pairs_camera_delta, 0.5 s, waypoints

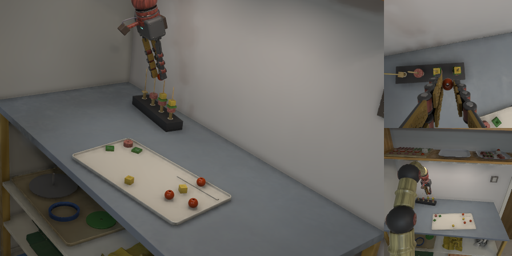R -96 -170 1654, 16 83 54, 51 40 -77, 20. Base. Camera 691, 12 -91 -40

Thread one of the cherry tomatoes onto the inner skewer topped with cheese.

position x=+14 y=-31 z=+33 rotation rx=+0.7 ry=-0.8 rz=-0.6 grip=-2 | base forward=+0 left=+0 turn_left=+0.0
